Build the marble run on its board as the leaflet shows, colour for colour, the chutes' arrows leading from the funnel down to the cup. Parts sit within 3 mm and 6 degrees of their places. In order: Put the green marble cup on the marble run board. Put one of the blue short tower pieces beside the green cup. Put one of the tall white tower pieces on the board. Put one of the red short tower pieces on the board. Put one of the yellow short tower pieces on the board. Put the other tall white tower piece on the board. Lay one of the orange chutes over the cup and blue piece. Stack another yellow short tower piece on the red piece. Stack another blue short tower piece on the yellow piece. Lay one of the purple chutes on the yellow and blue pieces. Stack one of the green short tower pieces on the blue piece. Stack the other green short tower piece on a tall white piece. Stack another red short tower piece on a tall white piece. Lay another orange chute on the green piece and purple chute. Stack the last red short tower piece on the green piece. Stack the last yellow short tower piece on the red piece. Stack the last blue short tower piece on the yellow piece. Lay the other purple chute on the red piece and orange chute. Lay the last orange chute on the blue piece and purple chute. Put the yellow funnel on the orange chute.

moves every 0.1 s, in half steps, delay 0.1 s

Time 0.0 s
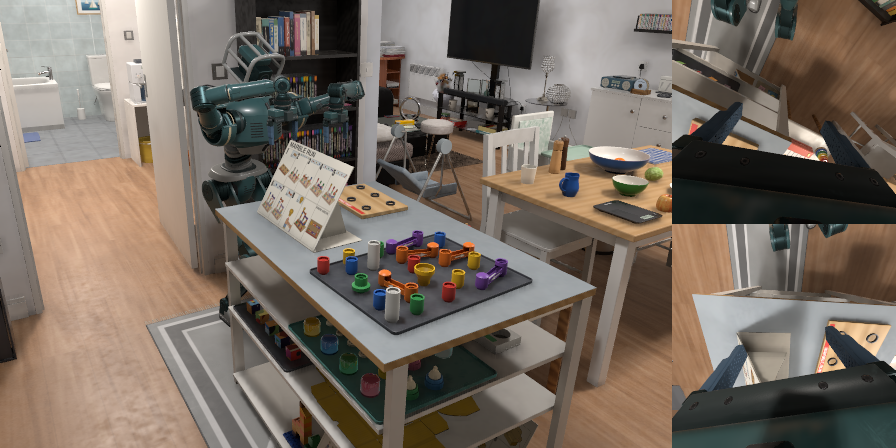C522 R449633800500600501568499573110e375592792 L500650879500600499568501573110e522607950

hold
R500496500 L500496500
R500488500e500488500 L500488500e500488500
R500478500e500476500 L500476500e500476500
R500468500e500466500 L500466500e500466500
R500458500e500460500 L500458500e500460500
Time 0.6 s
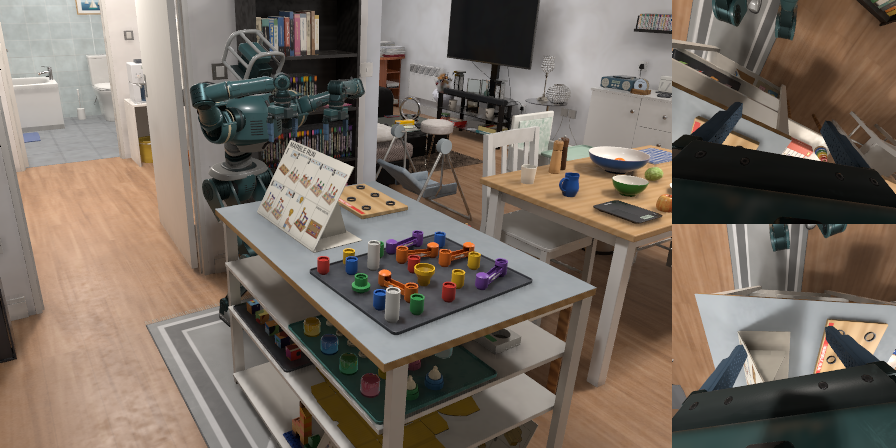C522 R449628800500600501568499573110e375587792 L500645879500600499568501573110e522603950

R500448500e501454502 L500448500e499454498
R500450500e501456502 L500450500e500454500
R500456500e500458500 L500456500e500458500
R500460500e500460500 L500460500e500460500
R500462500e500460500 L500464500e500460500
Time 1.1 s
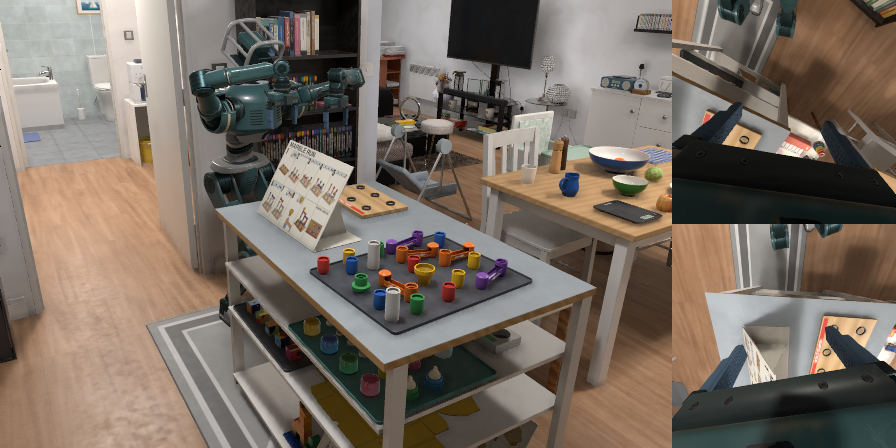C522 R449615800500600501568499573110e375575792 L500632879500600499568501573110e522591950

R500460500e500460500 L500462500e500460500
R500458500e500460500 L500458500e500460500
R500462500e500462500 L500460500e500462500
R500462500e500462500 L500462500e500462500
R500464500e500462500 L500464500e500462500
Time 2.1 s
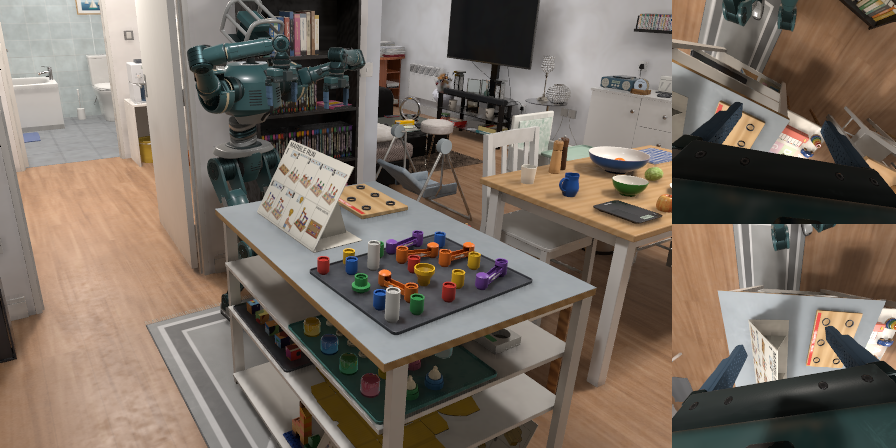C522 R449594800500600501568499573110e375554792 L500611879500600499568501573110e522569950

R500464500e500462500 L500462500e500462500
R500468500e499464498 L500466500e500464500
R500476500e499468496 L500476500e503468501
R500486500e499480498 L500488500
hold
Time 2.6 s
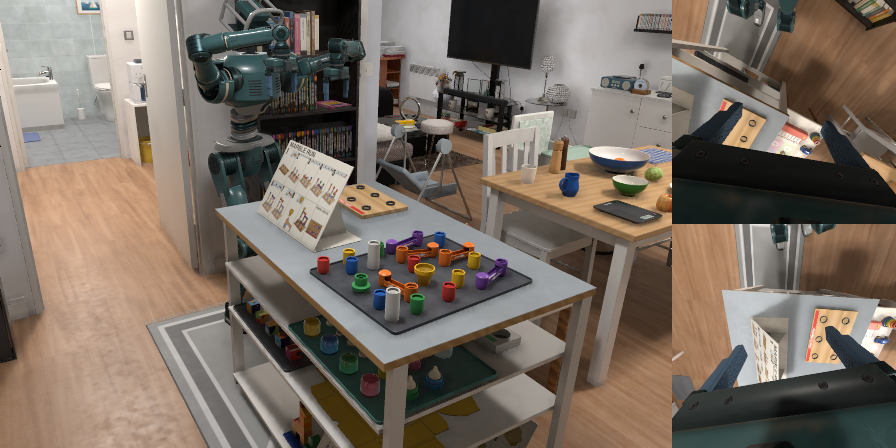C522 R449587800500600501568499573110e375545792 L500604879500600499569501573110e522561950

hold
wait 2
R500500500
B500499499
B501496495
B502492490
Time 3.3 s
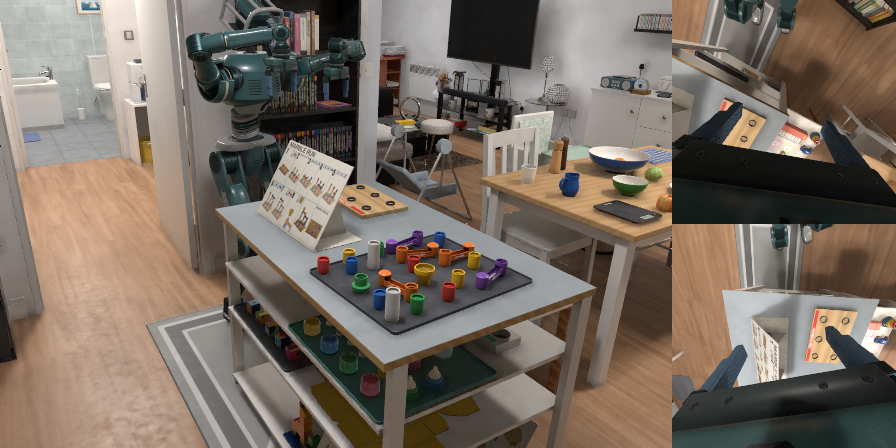C522 R449587800500600501568499573110e375545792 L500604879500600499569501573110e522561950

B504489484
B505485479
B505481475
B506478471
B507475467
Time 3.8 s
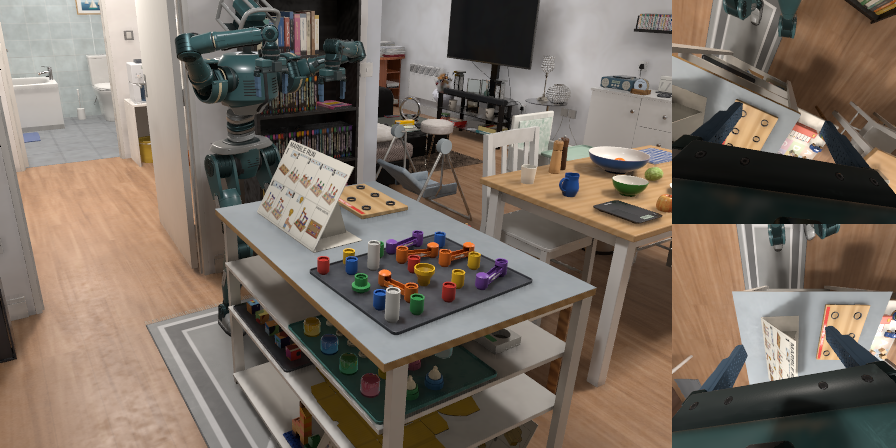C522 R436587789500600501574499567110e360545786 L493604864500600499574501567110e521561930

B508472463
B508470460
B509467456
B509465453
B509464451
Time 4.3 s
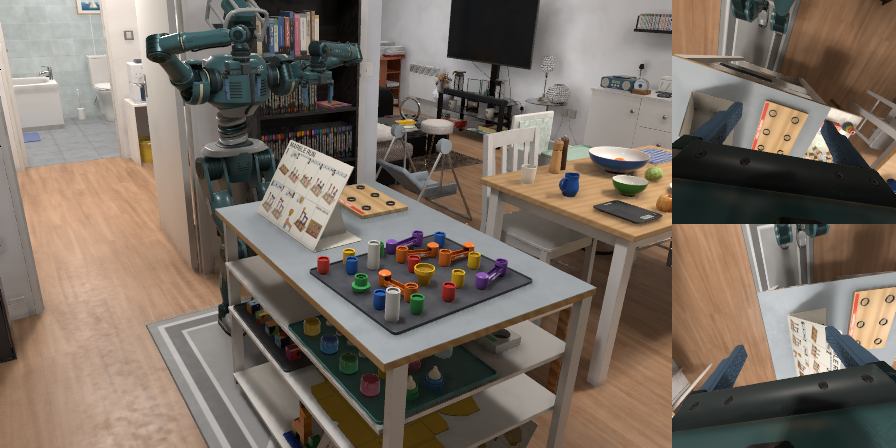C522 R409587770500600501583499555110e332545779 L477604835500600499583501555110e513561895

B510463451
B510461449
B510461449
B510462449
B510462449
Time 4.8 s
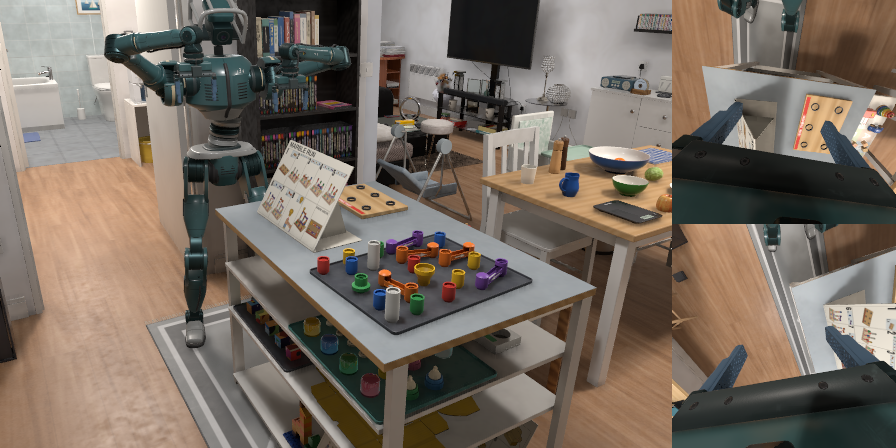C522 R371587753501600501592499538110e297545776 L450604803500600500592501538110e497561855

B510462450
B509463451
B509465453
B509467455
B508470459
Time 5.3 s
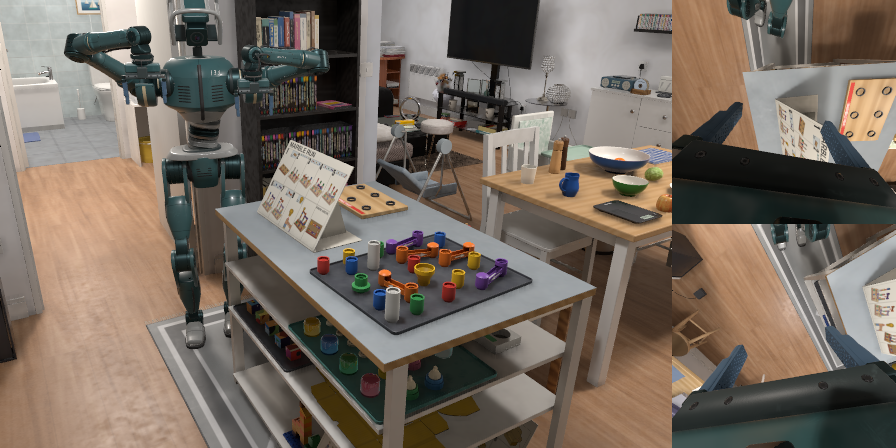C522 R331587743501600501598499520110e263545780 L418604778500600500598500520110e475561821

B508472462
B507474465
B506477469
B506480474
B505484479
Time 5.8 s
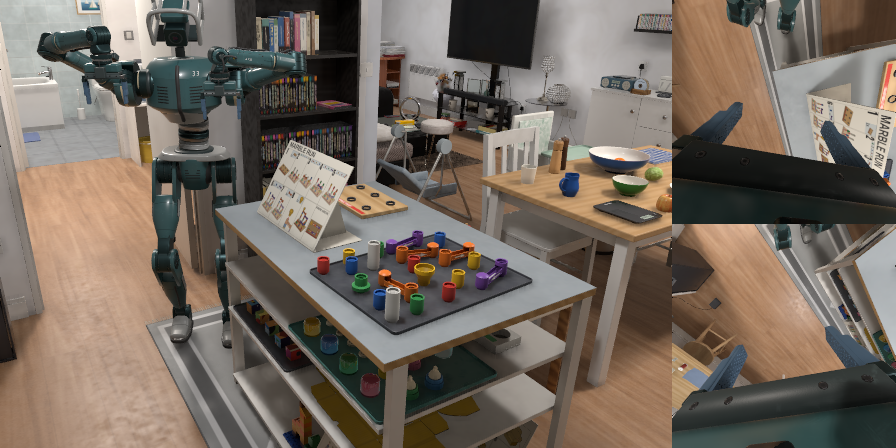C522 R302587741501600501600499507110e241545786 L393604764500600500600500507110e456561800

B504488483
B502491488
B501495493
B502497498
B507496500
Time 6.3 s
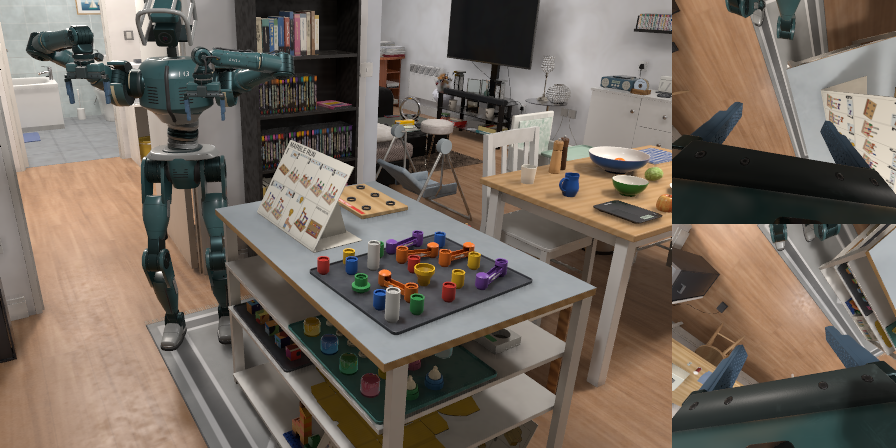C522 R292587741501600501600499502110e234545788 L383604760500600500600500502110e450561794

B516490501
B525484500
B534478500
B540473500
B546469500
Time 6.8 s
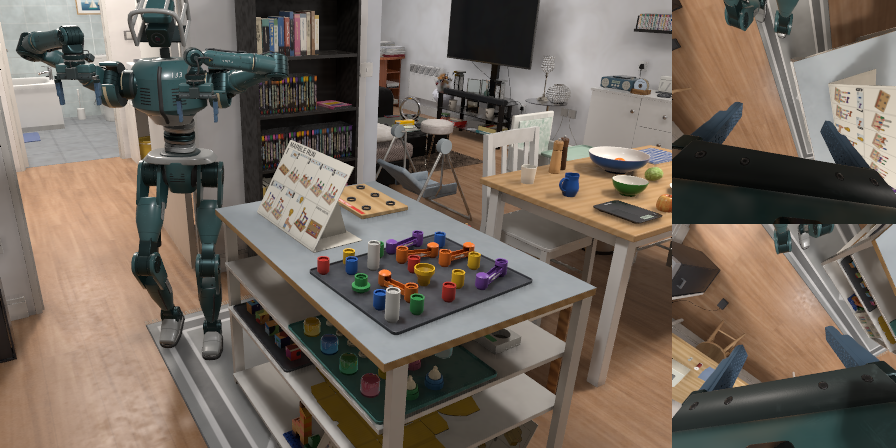C522 R286587731501600500600499502110e228545778 L378604750499600499600501502110e444561784

B550467500
B552466500
B554465500
B553466500
B551467500
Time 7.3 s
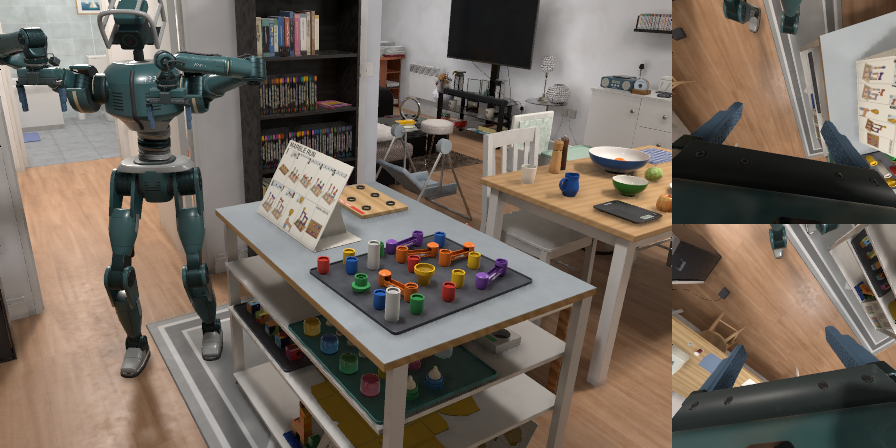C522 R267587700501600501600499502110e207545744 L358604719499600500600501502110e423561750

B547469500
B541473500
B535477501
B528482501
B519487500
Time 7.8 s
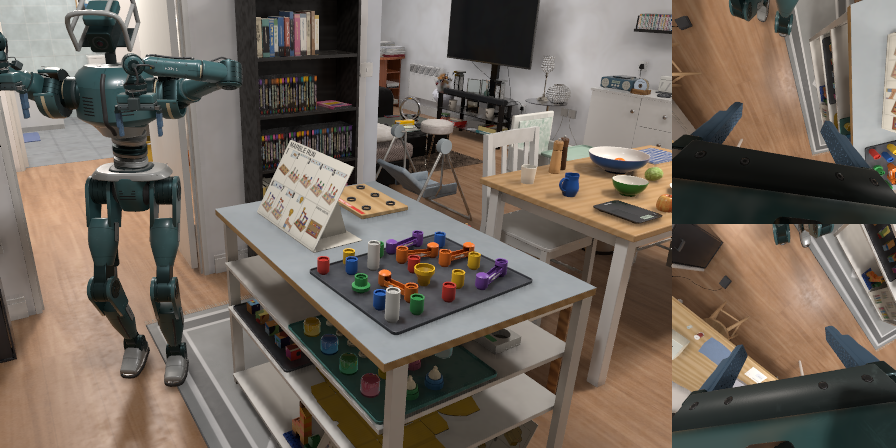C522 R252587676501600501600499503110e194545722 L344604695499600500600501503110e409561728

B510493500
B506498503
B512501512
B524501526
B538501539
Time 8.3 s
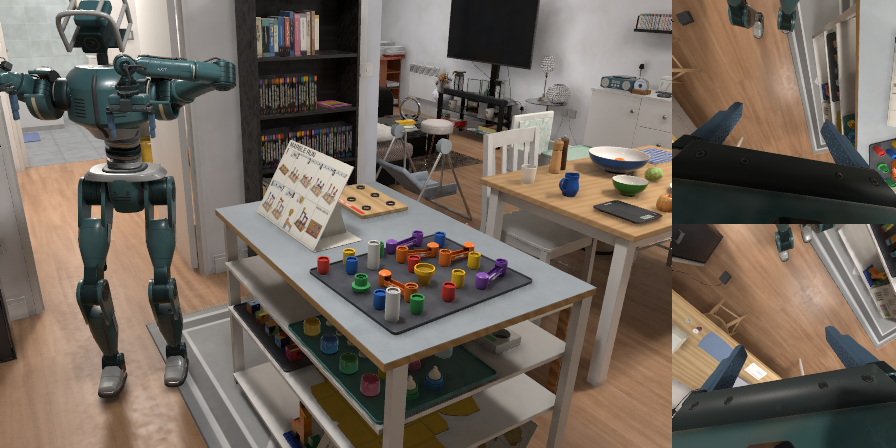C522 R253586669501600500600499505110e195545711 L344603690500600499600501505110e410561725

B549501550
B557501557
B561501562
B562502564
B560503562
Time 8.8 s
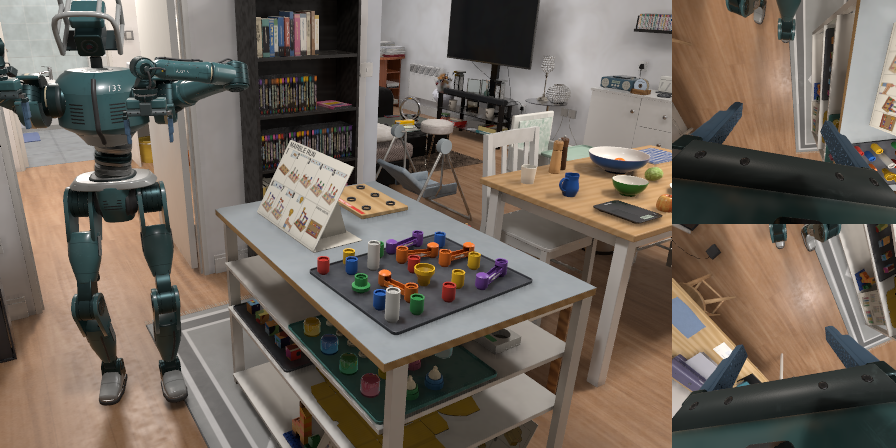C522 R280587633501600501597499526110e217545660 L365604673500600499597501526110e423561721

B556502557
B549502551
B539501542
B527500529
B515500515
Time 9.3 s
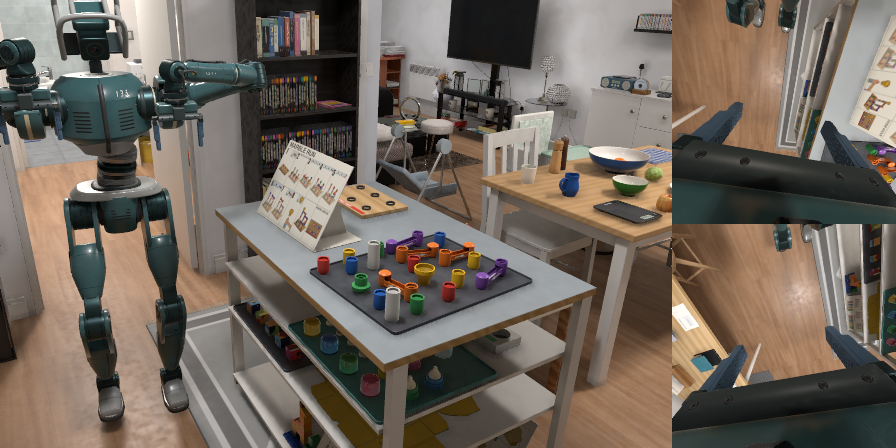C522 R313587607500600501590499544110e242545624 L388604662499600500590501544110e435561721

B507500506
B511501510
B525501520
B539502531
B550503540
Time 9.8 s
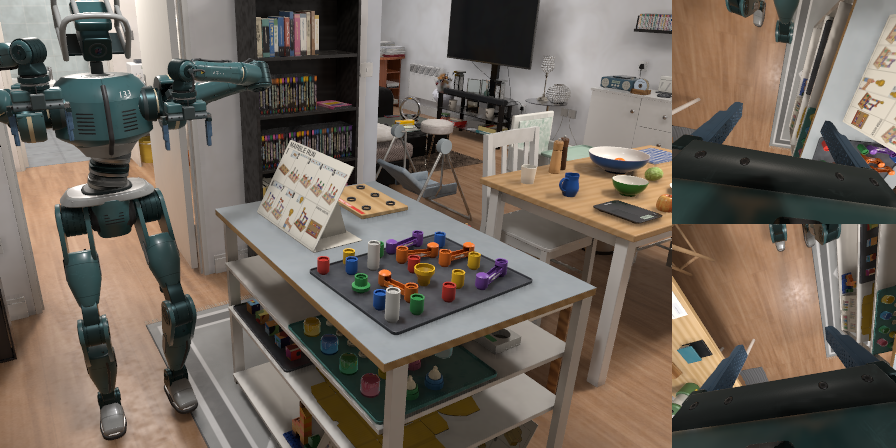C522 R323586600501600500587499549110e254545611 L396603660500600499587501549110e440561720

B557504545
B561505548
B561505548
B557504547
B550504541
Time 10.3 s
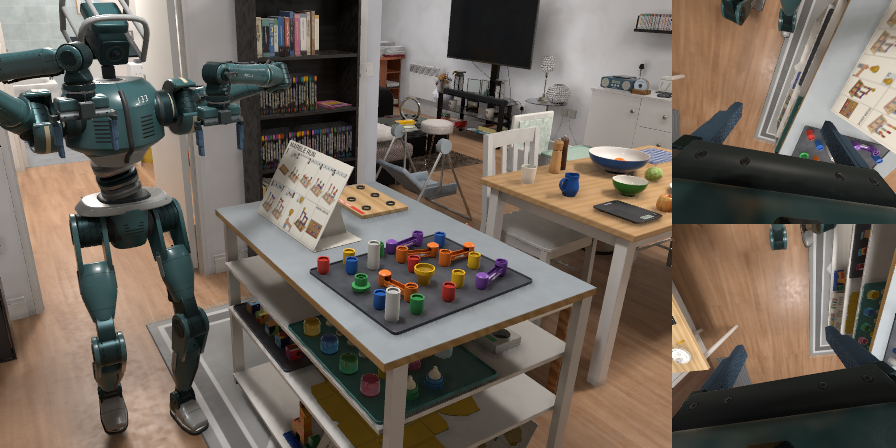C522 R363587578500600501577499563110e293545577 L424604649500600499577501563110e457561717

B541503533
B530502524
B516501514
hold
hold
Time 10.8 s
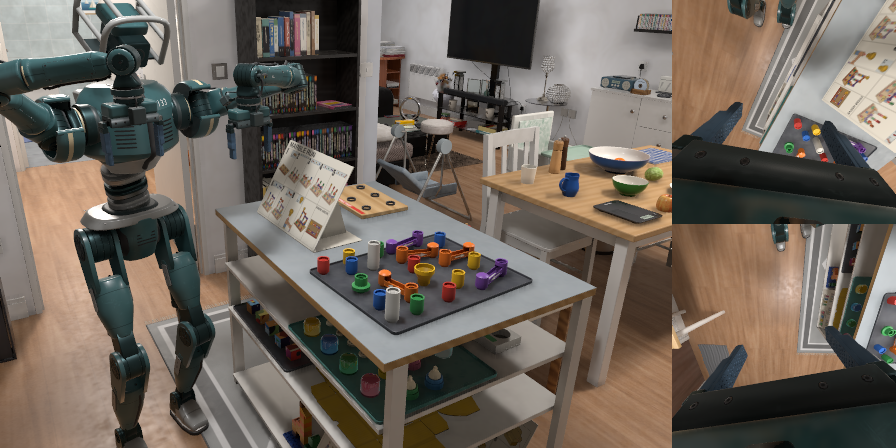C522 R387587569500600501571499571110e312545564 L440604646499600499571501571110e464561717

hold
hold
hold
hold
hold
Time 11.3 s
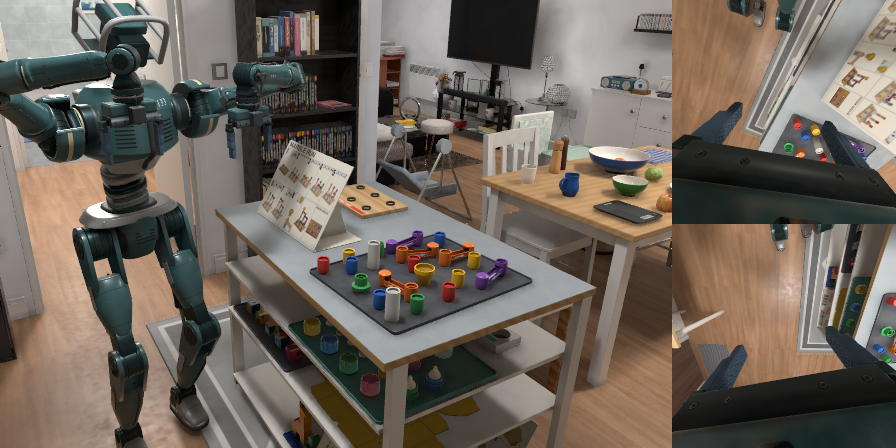C522 R386587570500600501571499570110e312545564 L439604646500600499571501570110e464561717

hold
hold
L520512489497500497460
L541524478496498493460
L564538466493498492460
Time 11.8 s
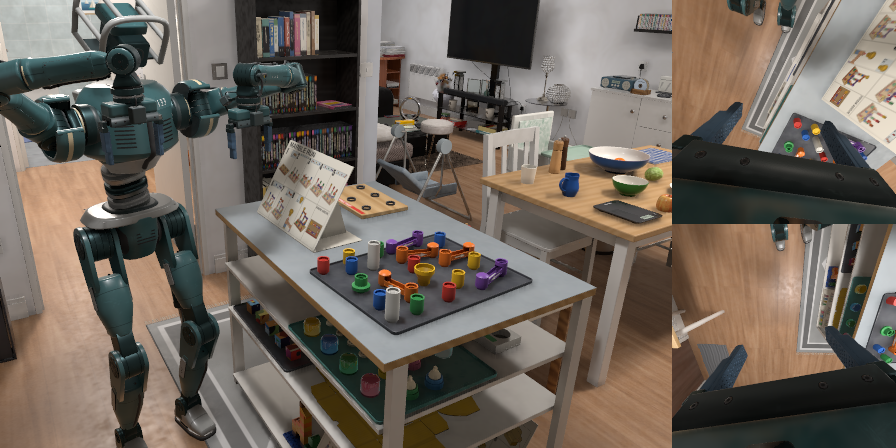C522 R385587570500600501571499570110e312545564 L442605645501600498571501571106e465563716

L583550457492498490460
L593556452490498489464
L599558448489498487500e506522485
L602560445487496485500e505524477
L602560445486496484500e505526477
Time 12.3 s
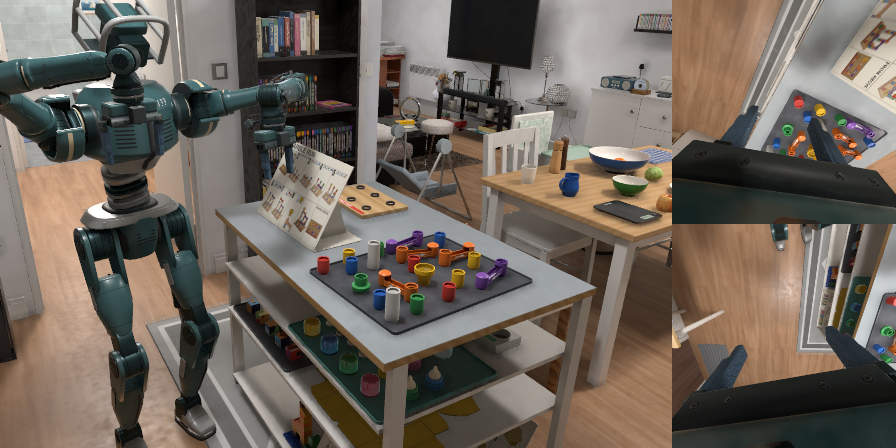C522 R386587570500600501571499570110e312545564 L466619632512599490569499572061e467570712

L602560445486498484500e504528469
L604558444486498484500e503530465
L602560445486496484500e501534460
L602560445484496484500e499534458
L600560445485498486500
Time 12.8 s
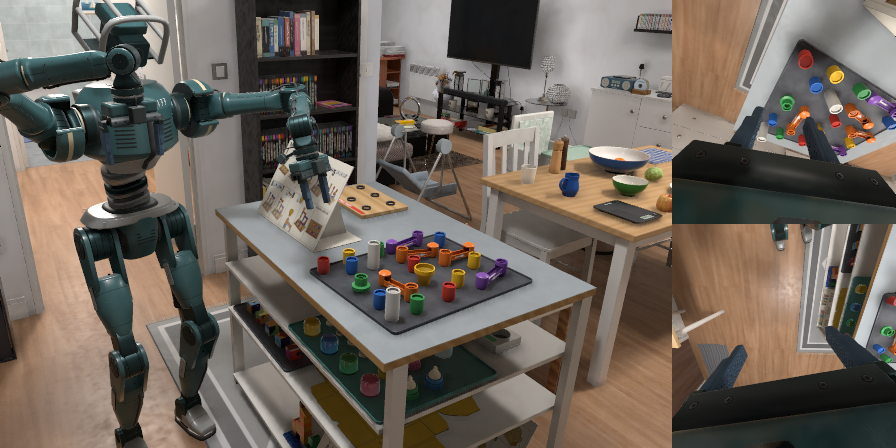C522 R386587570500600501571499570110e312545564 L494636617526594479566499575057e467578701

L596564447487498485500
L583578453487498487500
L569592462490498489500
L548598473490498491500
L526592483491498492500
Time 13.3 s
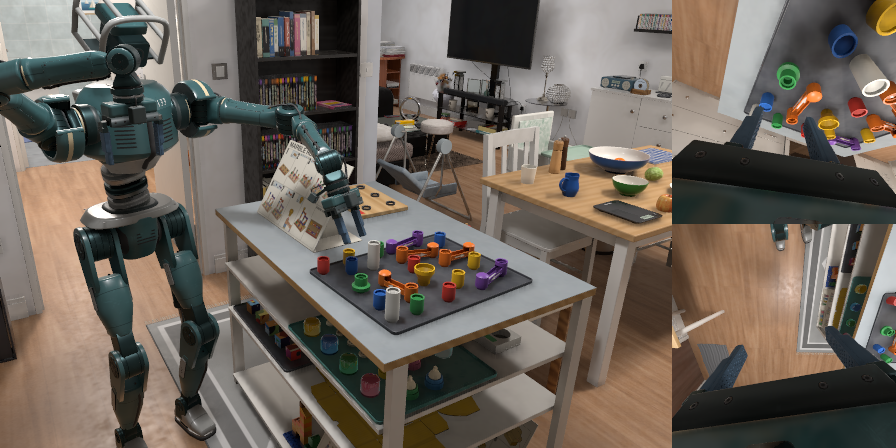C522 R386587570500600501571499570110e312545564 L517657606536589471564499576057e463594686

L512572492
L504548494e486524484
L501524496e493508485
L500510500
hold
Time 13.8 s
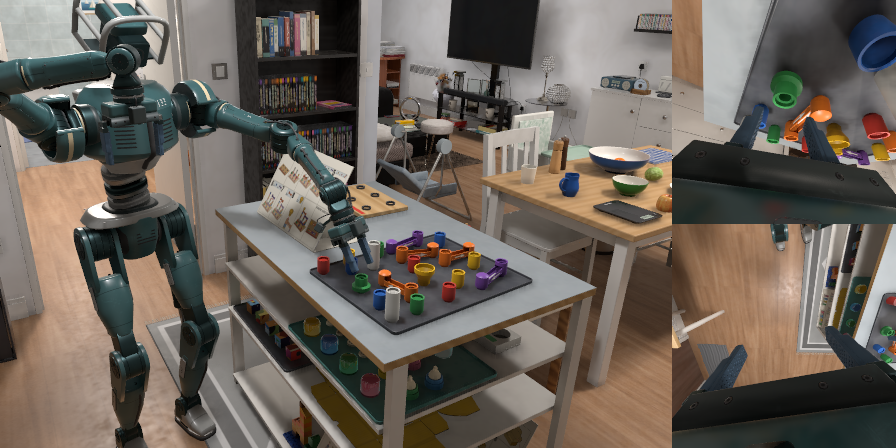C522 R386587570500600501571499570110e312545564 L520671604538587468564500577057e460600682

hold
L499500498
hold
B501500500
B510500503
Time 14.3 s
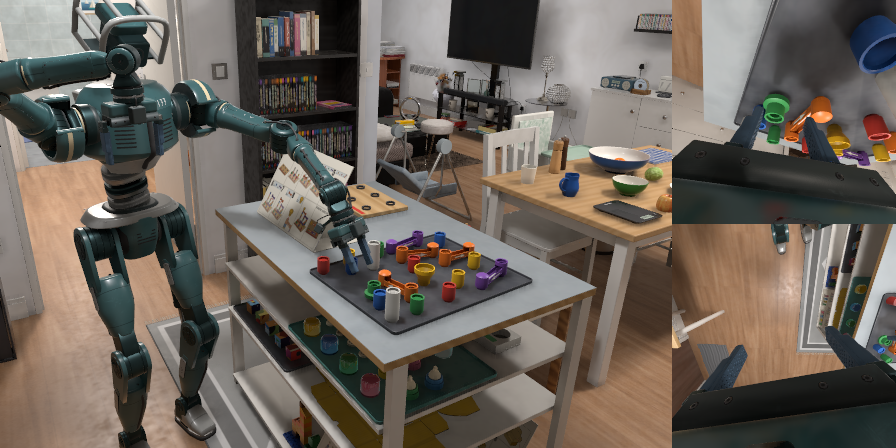C522 R386587570500600501571499570110e312545564 L520672604538587468564500577057e460600682

B524501508
B538502513
B544502514
B539501512
B525501508
